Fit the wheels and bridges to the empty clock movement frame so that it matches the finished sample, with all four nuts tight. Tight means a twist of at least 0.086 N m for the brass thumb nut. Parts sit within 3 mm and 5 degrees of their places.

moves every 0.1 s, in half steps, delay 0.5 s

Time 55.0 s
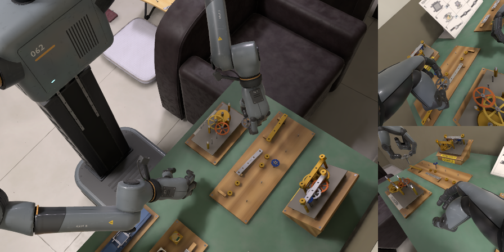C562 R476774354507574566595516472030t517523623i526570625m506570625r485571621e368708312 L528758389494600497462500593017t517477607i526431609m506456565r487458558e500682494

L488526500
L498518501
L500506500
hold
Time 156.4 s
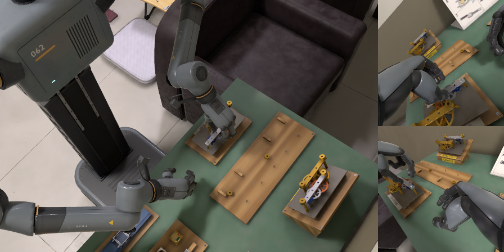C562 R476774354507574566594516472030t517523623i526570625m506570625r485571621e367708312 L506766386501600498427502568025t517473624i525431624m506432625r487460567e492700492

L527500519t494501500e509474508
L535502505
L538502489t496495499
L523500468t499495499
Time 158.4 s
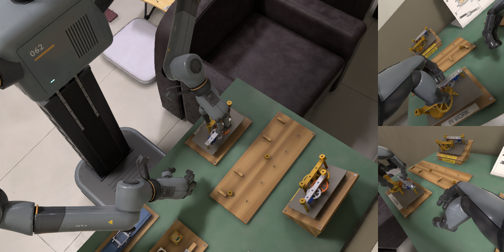C562 R476773354507574566595516472030t517523623i526570625m506570625r485571621e368708312 L505766393501600498427503568032t516480624i525431624m506432625r487460567e490696498

L477500527t501500500
L492500530
L505498529t498505501
L517498525
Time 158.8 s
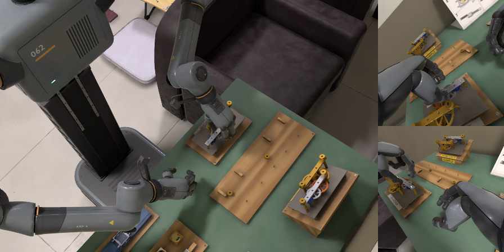C562 R476774354507574566595516472030t517523623i526570625m506570625r485571621e368708312 L506766386501600498427502568027t515475624i525431624m506432625r487460567e492700492

L528500521t494503500
L536502507
L539502491t496496499
L524500470t499495499
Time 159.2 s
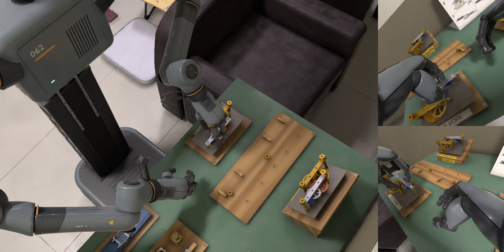C562 R476774354507574566595516472030t517523623i526570625m506570625r485571621e368708312 L501766389501600497427503568024t520472623i525431624m506432625r487460567e490700495

L503502457t501497500
L478500466t502498500
L462500487e497518488
L465500511
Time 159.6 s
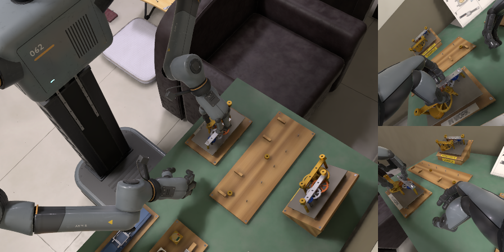C562 R476773354507574566595516472030t517523623i526570625m506570625r485571621e368708312 L505766393501600498427503568032t515480624i525431624m506432625r487460567e490696498

L478500526t501500500
L492500530
L505498529t498504500
L517498525t497504500
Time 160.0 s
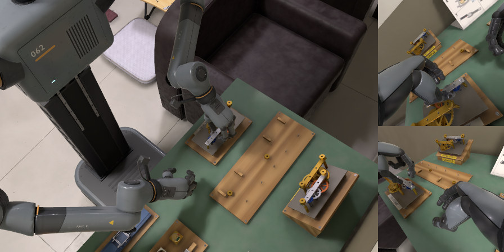C562 R476774354507574566595516472030t517523623i526570625m506570625r485571621e368708312 L506766386501600498427502568027t515475624i525431624m506432625r487460567e491701492

L528500521t495502500
L536502507
L539502491t496496500
L524502470t499495500
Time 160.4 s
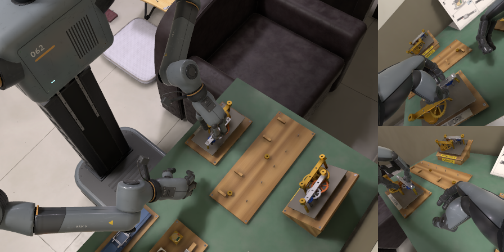C562 R476774354507574566595516472030t517523623i526570625m506570625r485571621e368708312 L501766389501600497427503568024t520472623i525431624m506432625r487460567e490699495

L503502457t500497500
L478500466t502499500
L462500487
L465500511e492502507
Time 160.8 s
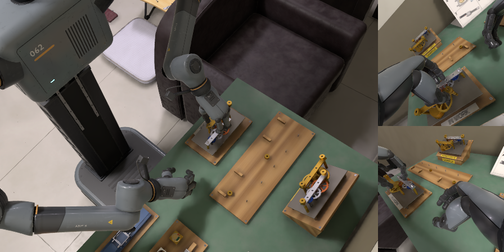C562 R476773354507574566595516472030t517523623i526570625m506570625r485571621e368708312 L505766393501600498426503568032t516479624i525431624m506432625r487460567e490696498

L477500525e495486519
L492498530
R500500500 L505500529
R501500502 L517500525t497503500
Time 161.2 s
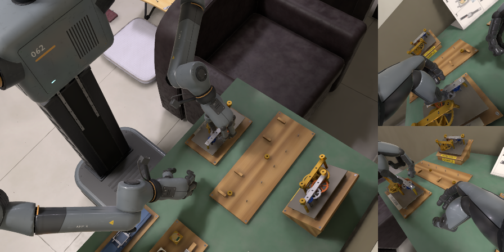C562 R476774354507574566595516472030t517523623i526570625m506570625r485571621e368708312 L506766386501600498427502568027t515475624i525431624m506432625r487460567e492700492

L525500520t496501500
L522500510t495498499
Lt497495499
Lt499495499
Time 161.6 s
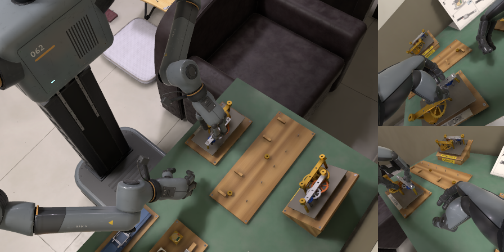C562 R476774354507574566595516472030t517523623i526570625m506570625r485571621e368708312 L501766389501600497427503568025t519473624i525431624m506432625r487460567e490699495

R496500498
L499498498t501496499
hold
L502500503t503495500
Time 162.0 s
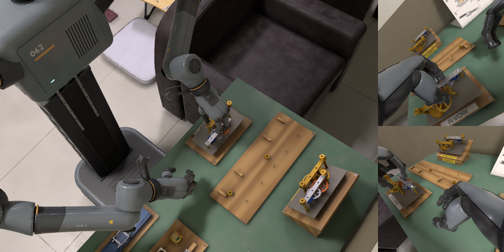C562 R476774354507574566595516472030t517523623i526570625m506570625r485571621e368708312 L504766393501600498427503568031t516479624i525431624m506432625r487460567e490695498

R502500499 L504500511
L498500513t503496500
L484500509t502499500
L475502501500494500500t500498500i500504500m500503500
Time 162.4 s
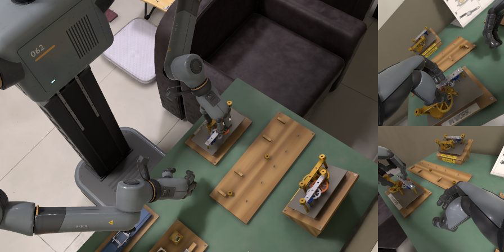C562 R476774354507574566595516472030t517523623i526570625m506570625r485571621e368708312 L504766393501600498427503568029t514477623i525431624m506432625r487460567e490695498

L472504491500482500500t500493498i500503499m500504498r500500499
L480504489500474500500t499500500i500501500m500502500r500501500
L492506493502472499500t500496499i500502500m500502499r500501500
R500500500 L499506498502478499500t501488497i500506499m500506498r500500498
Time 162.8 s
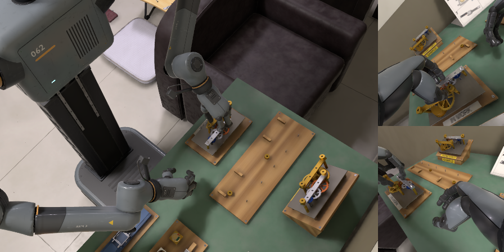C562 R476774354507574566595516472030t517523623i526570625m506570625r485571621e368708312 L504766395501600498427503568024t517472623i525431624m506432625r487460567e490694499

R501500502 L500502500500488500500t503476491i499513496m500512495r500500497
L501500502500496500500t504469485i499516494m500515493r500500497
L503500501500496500500t504471486r500500497
Li499513495m500514494r500500497
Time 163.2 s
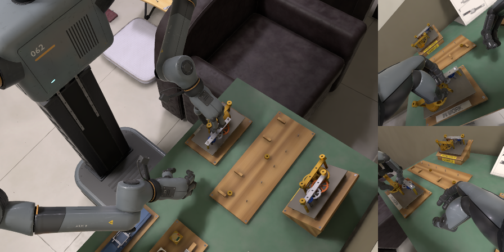C562 R476774354507574566595516472030t517523623i526570625m506570625r485571621e368708312 L499766394502600498419503559018t517469622i525434624m506435624r487460566e487701498

L504498500500498500500t503472487r500500497
R499500498 L503498498500510500500r500500497
L504500500500534500500t504471486i499512496e522458515
L504500500499550498500r500499498
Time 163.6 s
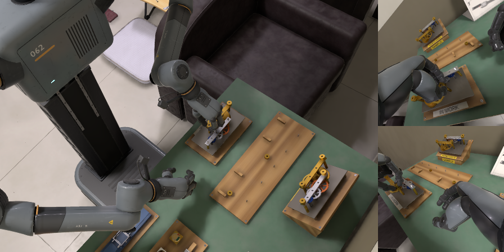C562 R476774354507574566595516472030t517523623i526570625m506570625r485571621e368708312 L499767394502600498414502550007t517463621i525440623m506439622r487460564e485705496

L504500500499556498500
L504500500500558500500
L504500500500558500500m500514493r500499499
L503500498500558500500
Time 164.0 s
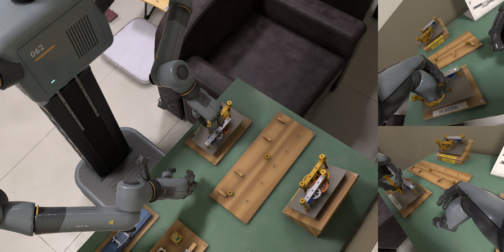C562 R476774354507574566595516472030t517523623i526570625m506570625r485571621e368708312 L499767393502600499414502551006t517463621i525441622m506440623r487460560e485705496

R502500499 L503500498501558502500
L503500498499558503500r500499499
L502500496498556501500
L502498496498544501500
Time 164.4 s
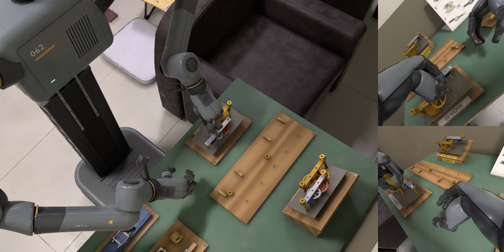C562 R476773354507574566595516472030t517523623i526570625m506570625r485571621e367708312 L499767394501600498440503580006t518463622i525441623m506440623r487459558e490692500

hold
L502500496500506500500
hold
Lt502471486
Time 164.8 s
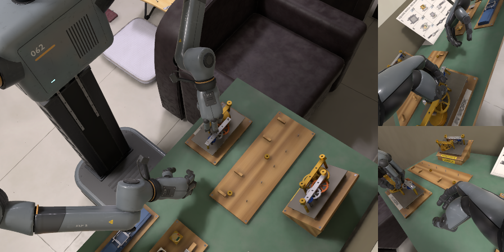C562 R476773354507575566595516472030t517523623i526570625m506570625r485571621e368708312 L499767394500600497478503598006t518463622i525442623m506440622r487458557e497679499

L501500495500490500500t500485494i500506498m500507497
L500500496500472500500t501500500i500501500m500501500
L500498496500454500500t500501500i500499500m500499500e473544521
L500498496499438498500t501500500i500498500m500498500
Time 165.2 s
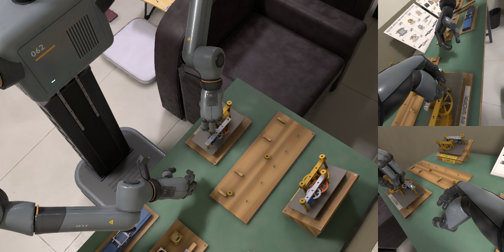C562 R476773354507574566595516472030t517523623i526570625m506570625r485571621e368708312 L499767394499600497497503600006t518463622i525442623m506441622r486458557e500674496

L501498497499426498500t500500499i500498500m500498500
R501500502 L502498499499424498500i500498500e463578503
L502500499499424498500
L501500497499424498500m500501500
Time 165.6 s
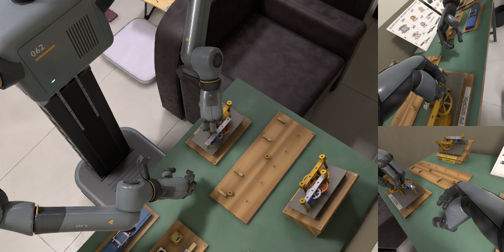C562 R476773354507574566595516472030t517523623i526570625m506570625r485571621e368708312 L499767394499600497488503599008t518465622i525441623m506440623r486458557e499676497

L499500498500440500500t499504502i500500502m500502502r500502510
L499500498502470499500t499505502
L500500500502490499500i500502501m500503501
L500500500i499506500m500505500
